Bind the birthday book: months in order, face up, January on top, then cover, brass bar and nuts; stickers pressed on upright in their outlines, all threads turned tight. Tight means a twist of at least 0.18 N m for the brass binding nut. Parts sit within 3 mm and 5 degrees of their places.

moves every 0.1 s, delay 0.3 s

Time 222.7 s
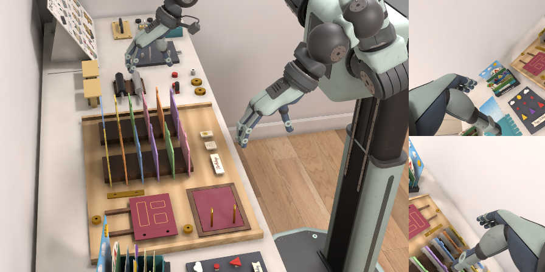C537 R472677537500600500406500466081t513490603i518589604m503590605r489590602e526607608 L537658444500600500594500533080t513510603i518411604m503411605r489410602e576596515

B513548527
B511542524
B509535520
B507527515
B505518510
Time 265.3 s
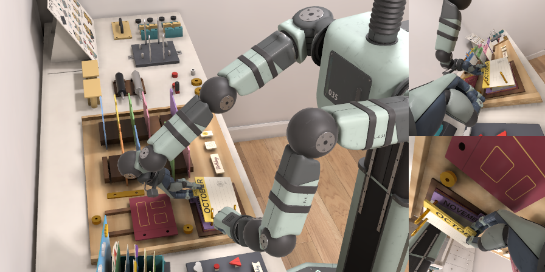C537 R499757527600506508492596528013t512527605i521551606m505555605r492535549e513689538 L519748481504592538569525432000t518463568i514459605m505464563r492466556e553652451

R502499503500500501500m500497500r500499503
R496498510499500506500e493487503
R490497518498501511500
R487497523497500514500
R487495525497500515500t500498500i500502500m500502500
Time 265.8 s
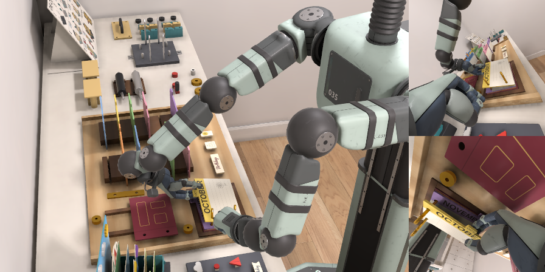C537 R498757529599510508489596527014t512526605i520552605m505554605r492534555e511686539 L520748481504592538569525432000t518463568i514459605m505464563r492466556e553652451

R491482520497499515500
R496467512497497516500
R500455504497496517500m499500500e487438548
R502452501496495517500m500499500e496441546
R501455505495495517500e503451542
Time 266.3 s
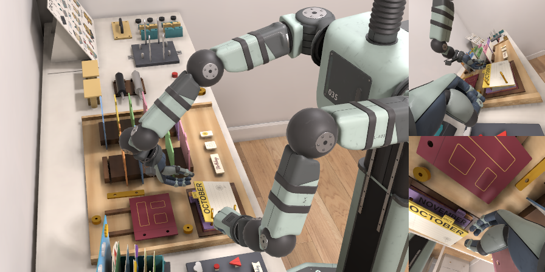C537 R492752538594534507466591522017t512525605i520554605m505555605r492534555e501665554 L519748481504592538569525432000t518463568i514459605m505464563r492466556e553652451

R496463513496496516500e507464539
R488474525496496516500
R482486535495496516500
R478493541495496515500
R476496545495496515500
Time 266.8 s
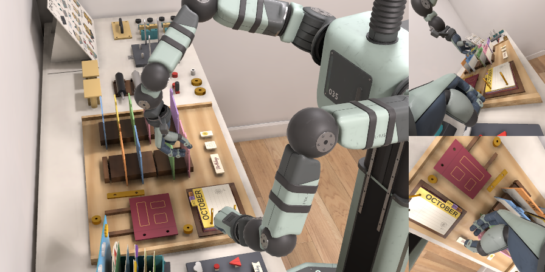C537 R488730545575565509434574510017t512524605i520554605m505554605r492534555e503640580 L520748481504592538569525432000t518463568i514459605m505464563r492466556e553652451

R476497545495496515500
R477497545495496515500
R477497544495496516500e520512545
R477497544495496516500
R477497545495496515500
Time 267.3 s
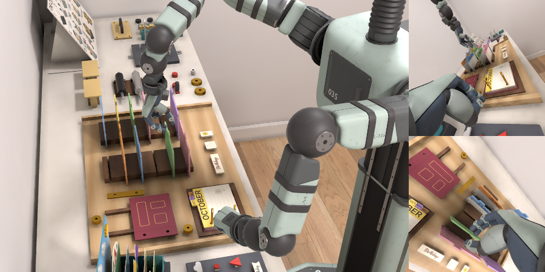C537 R475728566555583506417555499017t512524605i520554605m505554605r492534555e511638605 L519748482504593538569525431000t518463568i514459605m505464563r492466556e553652451

R477497545495496515500
R477498544495496516500
R477498544495496516500e526536529
R477498545495496515500
R478500544495496515500
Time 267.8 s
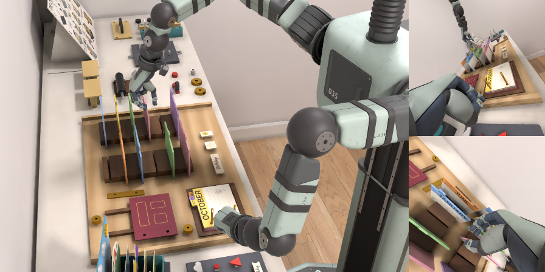C537 R460728590528596500405528488017t512524605i520554605m505554605r492534555e526650628 L519748482504593538569525431000t518463568i514459605m505464563r492466556e553652450

R482507537495497514500
R487515529496497512500
R493521520497498510500
R498520511498498507500
R502513505
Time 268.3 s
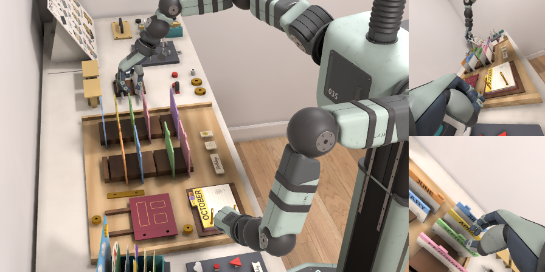C537 R447730612502600491402500480017t512524605i520554605m505554605r492534555e536667636 L519748482504593538569525431000t518463568i514459605m505464563r492466556e553652450

R502502501500500501500
hold
hold
hold
hold
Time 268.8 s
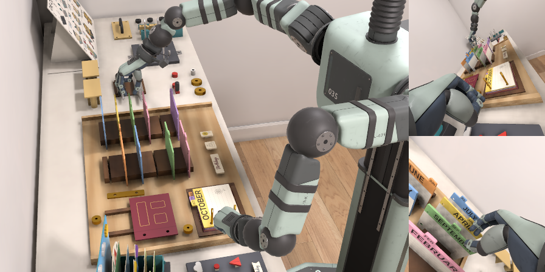C537 R445737617494599488403492478017t512524605i520554605m505554605r492534555e537669636 L519748482504593538569525432000t518463568i514459605m505464563r492466556e553652450

R503498499
R503498498
hold
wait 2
R503506500500500501500
R502514500
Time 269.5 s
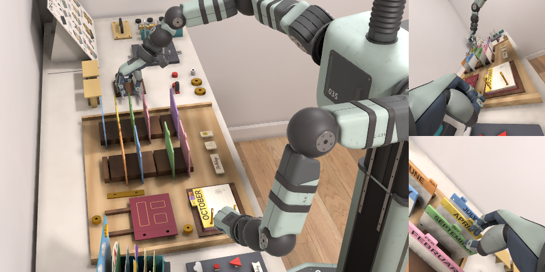C537 R445737616494599488403492478017t512524605i520554605m505554605r492534555e537669637 L519748482504593538569525431000t518463568i514459605m505464563r492466556e553652450

R502518500500500501500
R502516500
R503509500
hold
hold
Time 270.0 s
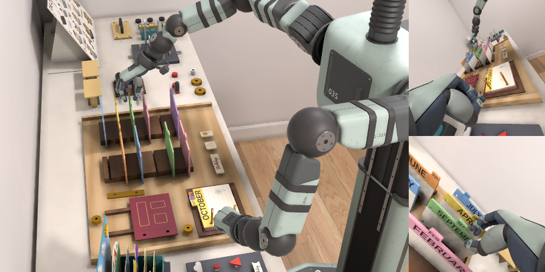C537 R445745616493599488403491478017t512524605i520554605m505554605r492534555e533664635 L519748482504593538569525431000t518463568i514459605m505464563r492466556e553652450

Rt500503500i500499500m500498500
Rt500506500i500496500m500495500
Rm500495500
Rt500506500i500496500m500495500
Rt500506500i500496500m500495500
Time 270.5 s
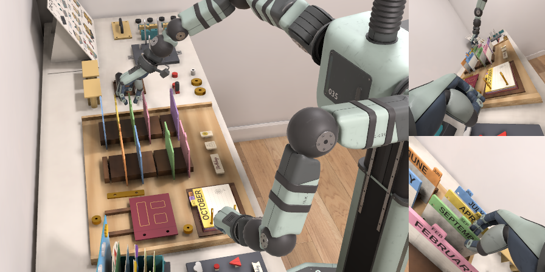C537 R445745616493599488403491478014t512526605i520553605m505553605r492534555e532663634 L520748482504593538569525431000t518463568i514459605m505464563r492466556e553652450

Rt500505500i500496500m500495500
Rt500505500i500495500m500494500
Rt500501499i500495500m500499499
Rt500501499i500495500
Rt501508497i499499499m499496498
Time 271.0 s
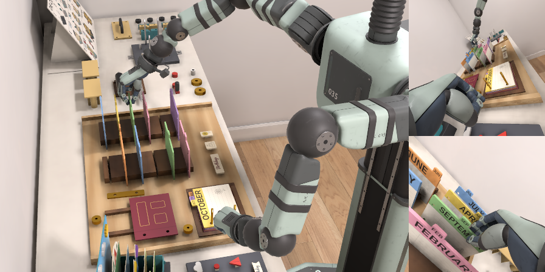C537 R445745616493599488403491478002t512533605i520547605m506546606r492534555e532663634 L519748482504593538569525431000t518463568i514459605m505464563r492466556e553652450

Rt501514496i499498498m499494498r500500498
Rt502517494i498496497m499493497
R502496500t501515495m500493497r500500497
R502487500i499494498m500492496
R503476499r500500498e517522509
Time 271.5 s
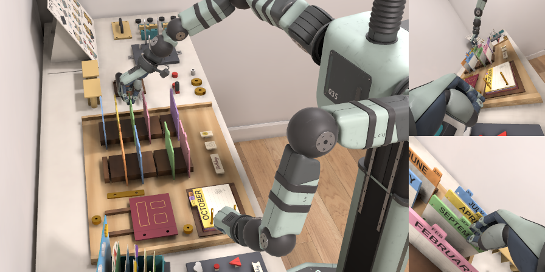C537 R445745616493599488403491478000t512534605i520547605m505546606r492534553e532663634 L519748482504593538569525432000t518463568i514459605m505464563r492466556e553652450

R504463498r500500498
R505454500
R505447498500500499500r500500498
R506446493500500497500
R512456480502500492500r500500498
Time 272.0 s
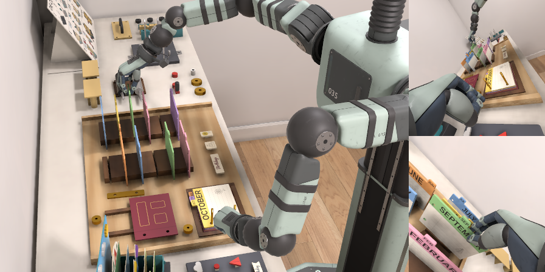C537 R445728617493599488403490478000t513534605i520546605m506546606r492534550e539672637 L520748482504593538569525431000t518463568i514459605m505464563r492466556e553652450

R518470468504501486500
R523486462504501483500
R524498458504501482500m499492496r500501499
R525505458504501482500
R525505459504501482500
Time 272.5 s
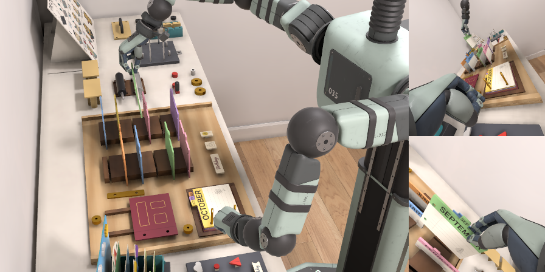C537 R454712603514599493403512480000t513534605i520546605m506546606r492534548e534661635 L519748481504592538569525432000t518463568i514459605m505464563r492466556e553652450

R525505459504501481500
R525505458505501481500r499501499
R524505457504501482500
R524505457504501483500
R525506459504501482500e477483455
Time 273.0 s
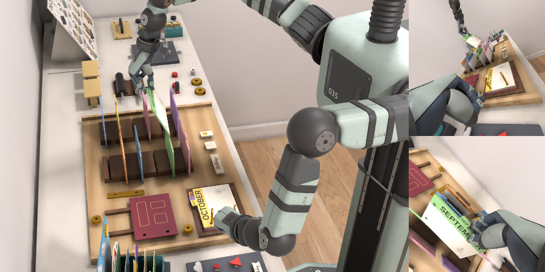C537 R467716583544590501412544483000t513534605i520547605m506546606r492535548e520643621 L519748482504593538569525431000t518463568i514459605m505464563r492466556e553652450

R525506459504501482500e478485450
R525505459504501482500
R525506458504501482500
R525507458504501482500e484504448
R525507459504501482500e488505447
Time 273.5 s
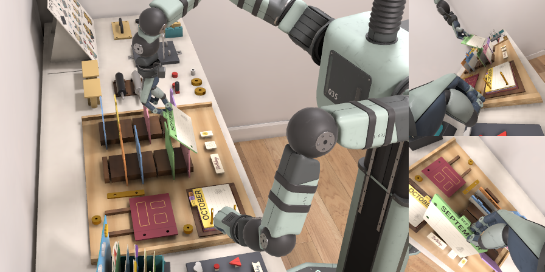C537 R481719560572569507431572490000t513534605i520547605m506545606r491536547e509636597 L519748482504593538569525431000t518463568i514459605m505464563r492466556e553652451

R524510462504501483500e489514448
R523514464504501483500
R520521468504501482500
R515528474503501482500
R512534479503501484500
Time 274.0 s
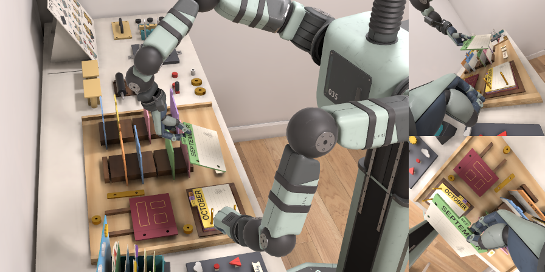C537 R494723539591540510460591498000t513534605i520547605m506545605r491536547e502641570 L519748481504593538569525432000t518463568i514459605m505464563r492466556e553652451

R509536484503501486500
R506534490502501488500
R504527494501500491500
R503516498500500495500t501513495m498491496
hold
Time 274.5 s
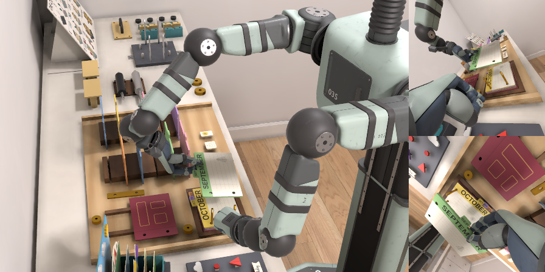C537 R499741528599512511488599504000t513534605i520547605m506545605r491536547e505665544 L519748481504592538569525432000t518463568i514459605m505464563r492466556e553652451

hold
hold
hold
hold
hold
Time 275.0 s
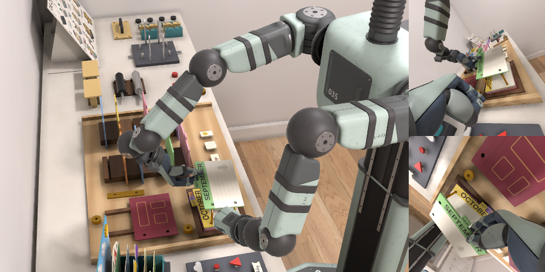C537 R500745527599507511492600505000t513533605i520547605m504544605r491536547e506672542 L520748481504592538569525432000t518463568i514459605m505464563r492466556e553652451

R501500502
hold
R502499501
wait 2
R501503499495499497500t500514495m501493496
R500508498491498494500
R501509500492499495500
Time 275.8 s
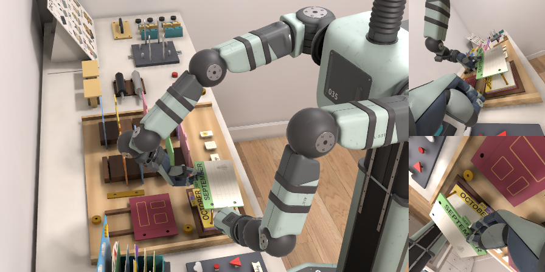C537 R499745528599507511492600505000t513533605i520546605m504544605r491536547e506672542 L519748481504592538569525432000t518463568i514459605m505464563r492466556e553652451

R502507501495499497500
R502507500498500499500
R503508500
R503509500502501501500
R503511500505501502500
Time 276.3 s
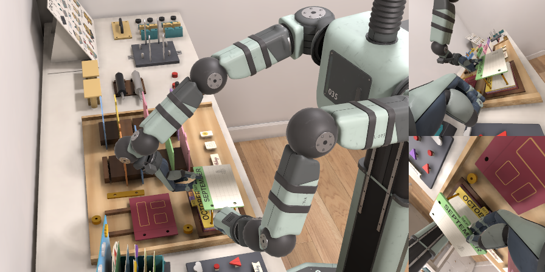C537 R499749527599501512500600494000t513533605i520546605m506544605r491536547e507680543 L519748481504593538569525432000t518463568i514459605m505464563r492466556e553652451

R503512500506501502500
R503512500506501502500
R503507500
hold
Ri499497499
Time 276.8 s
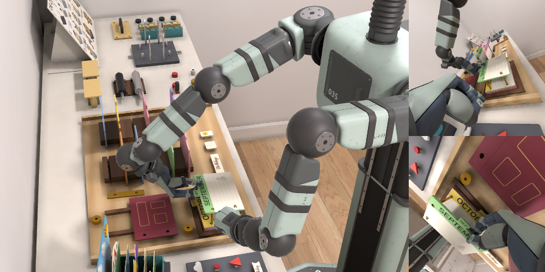C537 R499755527599503511497600501000t512533605i520545605m507545605r491536547e510687542 L519748481504593538569525431000t518463568i514459605m505464563r492466556e553652451

hold
hold
R502492501498499499500
R502486501496499499500
R501483501495500499500e496489500
R501482501495500498500e496490501
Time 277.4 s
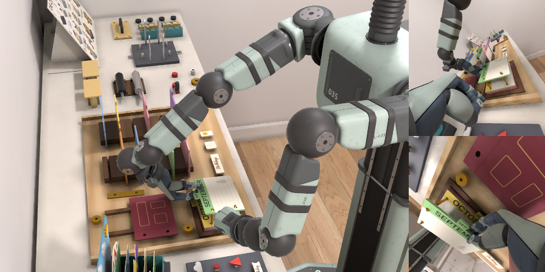C537 R499755527599503511497600501000t512533605i520545605m507545605r491536547e510686542 L519748481504592538569525432000t518463568i514459605m505464563r492466556e553652451

R502483501496499498500
R502484501497499499500
R502490501
hold
hold
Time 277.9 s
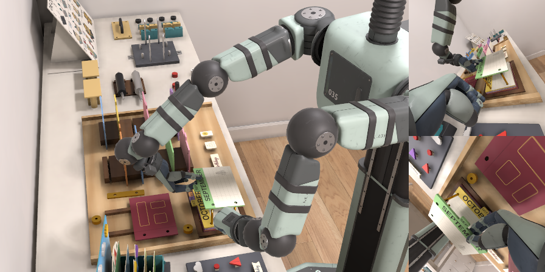C537 R499747527599501512500600493000t513533605i520546605m507544605r491536547e507678543 L519748481504592538569525432000t518463568i514459605m505464563r492466556e553652451

hold
R501502500504501498500
R501505500507502496500
R503504500506501497500
R503501501
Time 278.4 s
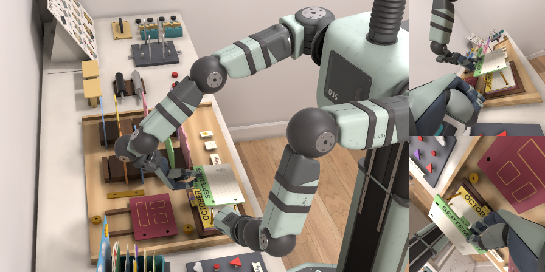C537 R499747527599500512501600495000t513533605i520546605m507544605r491536547e507679542 L519748481504592538569525432000t518463568i514459605m505464563r492466556e553652451

hold
hold
hold
hold
R502503500
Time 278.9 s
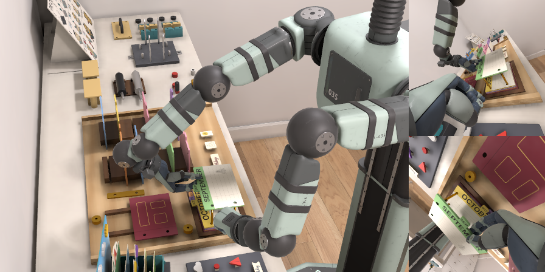C537 R499748527599496511504600501000t513533605i520546605m507544605r491536547e509683542 L520748481504592538569525432000t518463568i514459605m505464563r492466556e553652451

R501507500
R502510501502499500500
R503511501504500501500e505516502
R504513500505500502500e504514503
R504513500506501502500e505514503
R504508501
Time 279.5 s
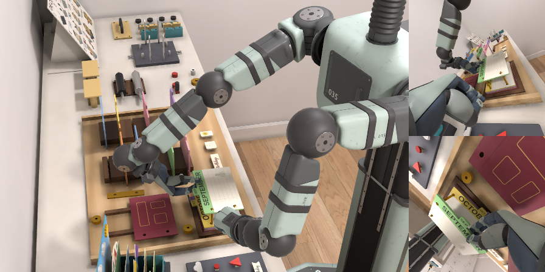C537 R499753527599496511503600504000t513533605i520546605m507544605r491536547e511689542 L519748481504592538569525432000t518463568i514459605m505464563r492466556e553652451

Rt501514495m498491495
R503499500
hold
hold
hold
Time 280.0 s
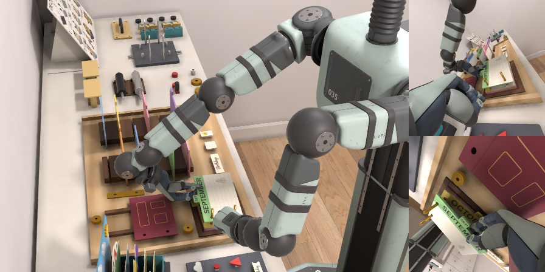C537 R499757527599497510502600509000t513533605i520546605m506544605r491536547e512692543 L519748481504592538569525432000t518463568i514459605m505464563r492466556e553652451

hold
hold
R503497502
hold
hold
hold
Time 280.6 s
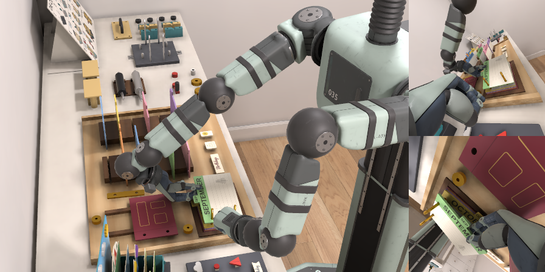C537 R499757527599498510502600509000t513533605i520546605m506544605r491536547e512692543 L519748481504592538569525432000t518463568i514459605m505464563r492466556e553652451

Rt500507498i500498499m499496498
Rt501500500i500499500m500499500
Rt500499500i500501500m500501500
hold
Rt500500499i500502500m500501500
Rt500499500m500501500
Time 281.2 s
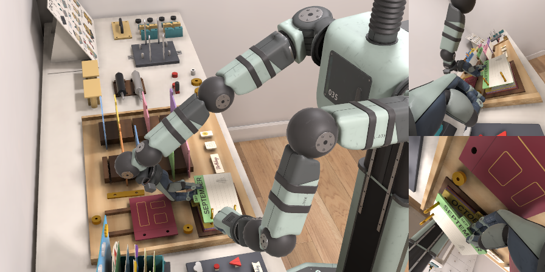C537 R499757527599497510502600509001t513532606i520546605m506545605r491536547e512691543 L519748481504592538569525432000t518463568i514459605m505464563r492466556e553652451

Rt500495499i500505500m500505499
Rt499494499i500505500m500508499r500499504
Rt499496499i500504500m500506500
Ri500501500r500500505
R499498505500500504500r501499505
